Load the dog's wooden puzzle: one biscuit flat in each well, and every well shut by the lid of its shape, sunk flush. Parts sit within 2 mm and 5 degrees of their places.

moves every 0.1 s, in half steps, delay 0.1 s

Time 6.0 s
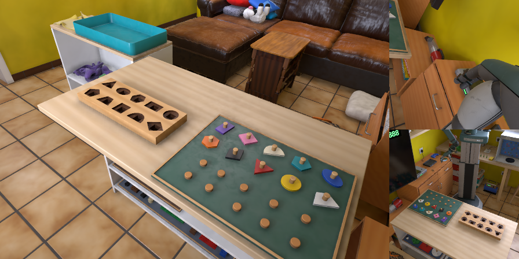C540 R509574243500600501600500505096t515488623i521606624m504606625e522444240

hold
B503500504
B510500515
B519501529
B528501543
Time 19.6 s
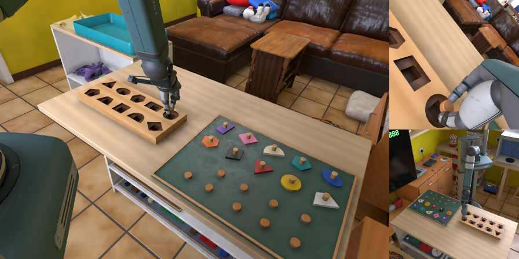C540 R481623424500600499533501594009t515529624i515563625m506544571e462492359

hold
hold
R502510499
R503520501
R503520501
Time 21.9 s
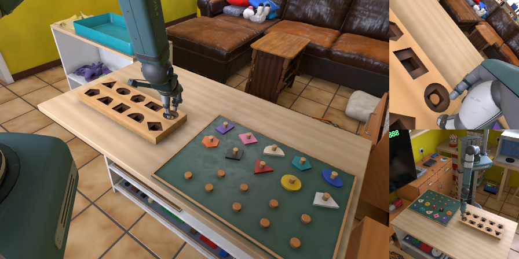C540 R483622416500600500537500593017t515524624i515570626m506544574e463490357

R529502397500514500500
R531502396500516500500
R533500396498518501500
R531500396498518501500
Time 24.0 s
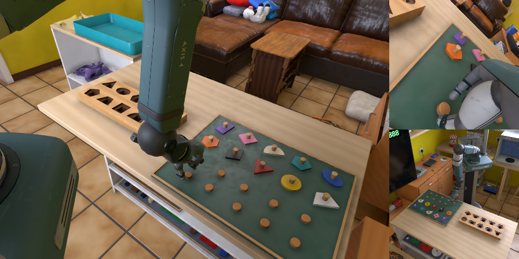C540 R498632361500600500567500575017t515524624i515570626m506544574e488491343

R500508500i500494500
Rt500504500i500494500
Rt500504500i500494500
Rt500499500i500498499
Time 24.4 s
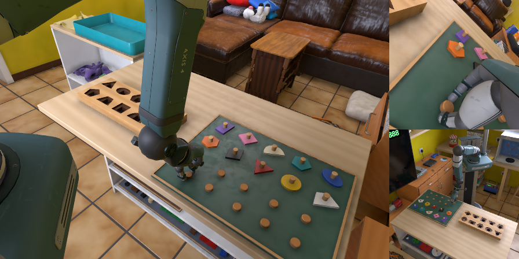C540 R498634361500600500567500575010t515529624i515564626m506544574e488494344

Rt500501499i500497498m500500499
R499500498t500502499i500497499m500500497
R500488500t500505499i500496499
R499472503
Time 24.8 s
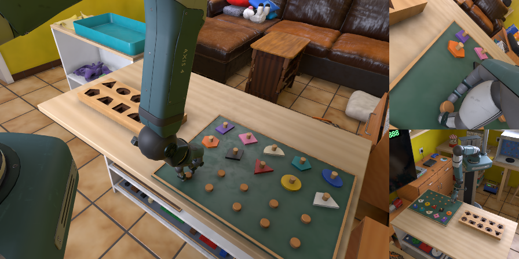C540 R498634361500600500567500575010t515528624i515562625m506544573e488494344

R489454515500494500500
R478444535500488500500
R461460562500480500500
R448484584500474500500
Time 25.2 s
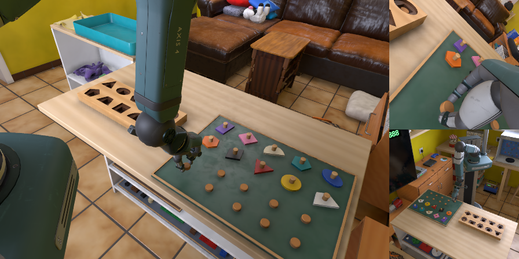C540 R496625365500600500563500577009t515529624i515562625m506544572e483484343

R440496596500472500500
R438498597501474502500
R438498597501476502500
R437500598500476500500
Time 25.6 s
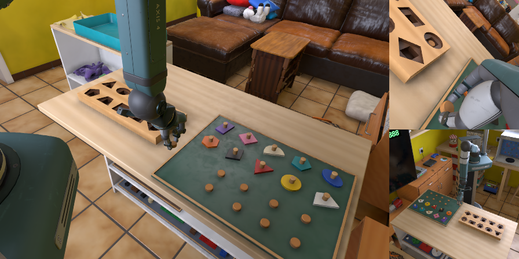C540 R485623383500600500547500588009t515529624i515562625m506544572e471483350

R439502592500478500500
R443502582501482502500
R458504561503488501500
R473506539502492499500
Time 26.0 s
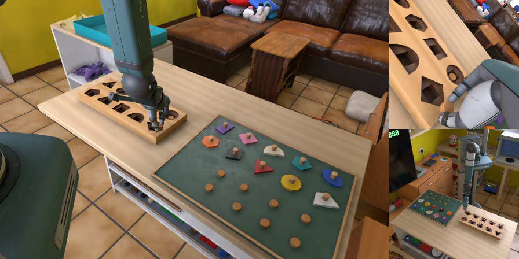C540 R473623403500600499532501595009t515529624i515562625m506544572e460485356

R486508519
R494506507
R498504501
hold
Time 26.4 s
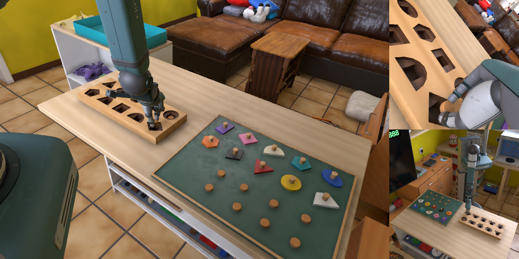C540 R469625408500600500529500596009t515529624i515562625m506544572e458487358

hold
R499500498500500500500
hold
R500506500
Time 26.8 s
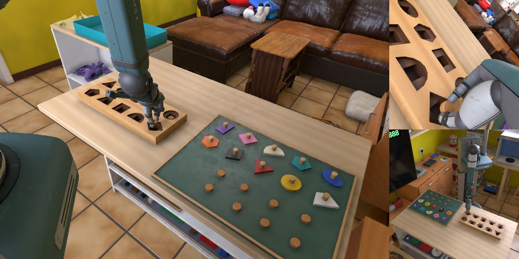C540 R469625408500600500529500596009t515529624i515562625m506544572e458487358

R501512502
R500512500
R500508500t501503500i500498500m500500499
Rt500501500i500499500
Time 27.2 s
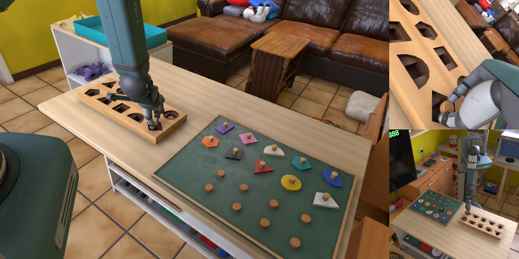C540 R469627408500600500529500596009t515529624i515562625m506544571e458489359

Rt500499500i500501500m500500501
Rt500497500i500503500m500500501
Rt500495500i500505500
Rt500495500i500507500m500500501
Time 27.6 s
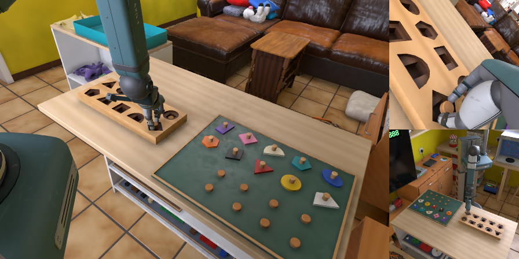C540 R469627408500600500529500596012t515527625i515564626m507544572e458489359

Rt501498500i500505500m500500502
hold
hold
hold
R500488500
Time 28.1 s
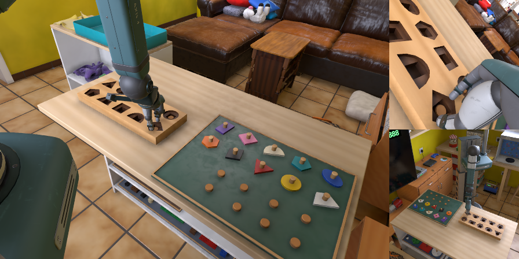C540 R469627408500600500529500596018t515524625i515570626m507544574e458489359

R503476497500502500500
R524476479500508500500
R550482458500514500500
R571490440500520500500
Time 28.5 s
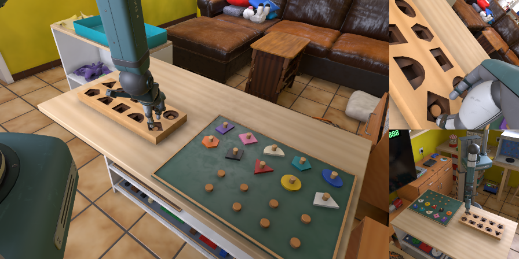C540 R471624406500600500531500595018t515524625i515570626m507544574e459486357

R582498431500524500500
R586500430500524500500
R587500427498526501500
R591500426498526501500
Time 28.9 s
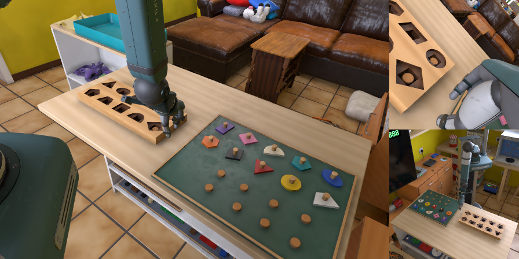C540 R487622393500600500546500589018t515524625i515570626m507544574e469483351

R591502426499526498500
R591500426499528498500
R589502427500528500500
R582508431500526500500
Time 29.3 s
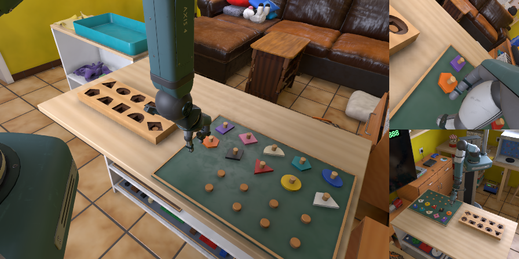C540 R505622377500600500563500577018t515524625i515570626m507544574e482483342

R574516437499522498500
R553520454499514498500
R531522474499508498500
R514516488
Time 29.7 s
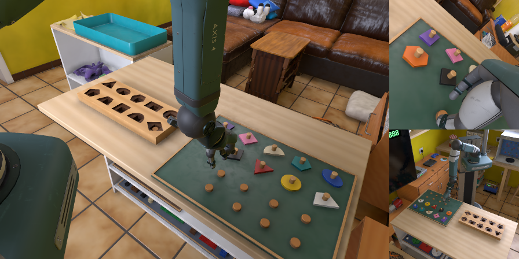C540 R520625365500600500575500566018t515524625i515570626m507544574e491486335

R506510493
R502504499500500500500
R500502500
hold
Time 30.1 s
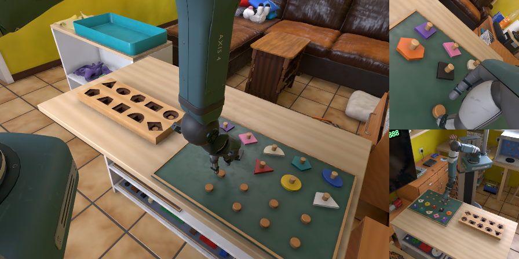C540 R522628364500600500576500565018t515524625i515570626m507544574e493488335

hold
R500512500
R499524498
R500526500
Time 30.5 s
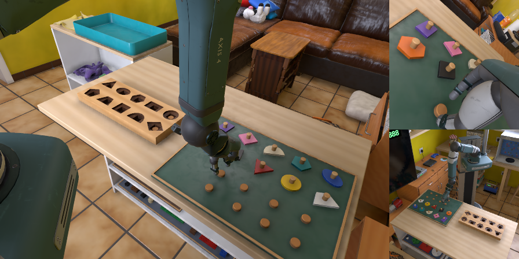C540 R522630364500600500576500565018t515524625i515570626m507544574e494489335

R500522500t500506500i500494500
R500514500
R502506499t500506500i500494500
Rt499505500i500494500
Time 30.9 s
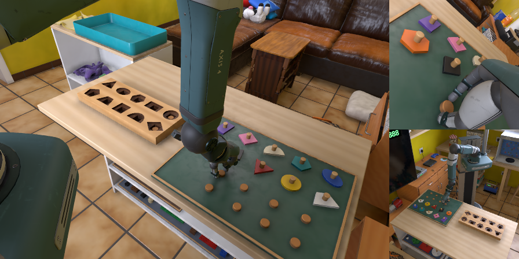C540 R522634364500600500576500565011t516529625i515565626m507544574e495493337

Rt499502500i500494500
Rt500502499i500496499
Rm500500498
hold
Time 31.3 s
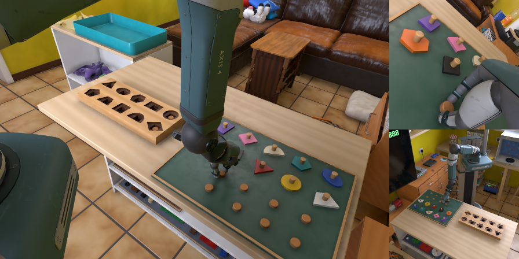C540 R522634364500600500576500565009t515529625i515562626m507544574e496494337

R498488501i500498499m500500497
R496474502
R489456511500496500500
R480446525500492500500
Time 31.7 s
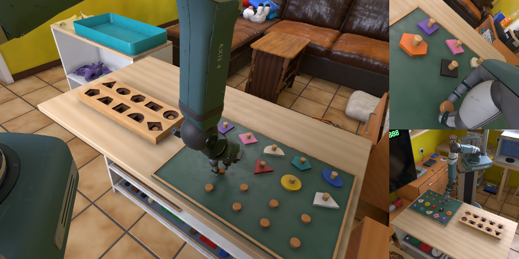C540 R521630364500600500576500565009t515529624i515563626m507544571e495491336

R462460550500486500500
R445482570500480500500
R438494580498476501500
R436498581498476501500
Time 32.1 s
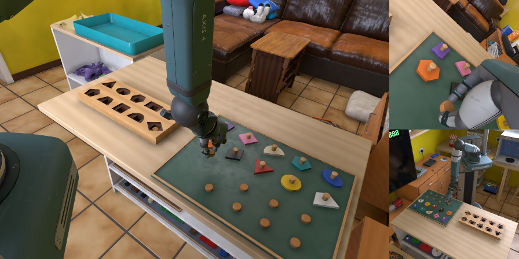C540 R514623374500600500569500573009t515529624i515563625m507544571e486484339

R434500581500476500500
R432500582501478502500
R433500584503478501500
R432500582502478499500
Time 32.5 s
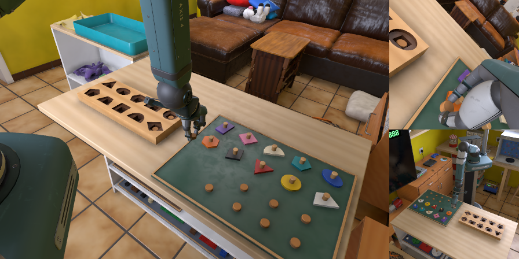C540 R499623393500600499553501585009t515529624i515563625m507544571e477485347

R431500580500478500500
R431500580501480502500
R432500582501482502500
R434498581500482500500
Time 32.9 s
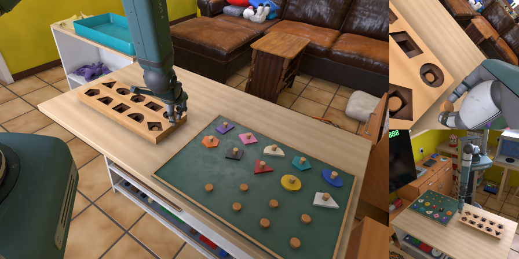C540 R485623410500600500539500592009t515529624i515563625m507544571e467487354

R433498580500482500500
R433500580502484499500
R437502574503486501500
R445504566500488500500
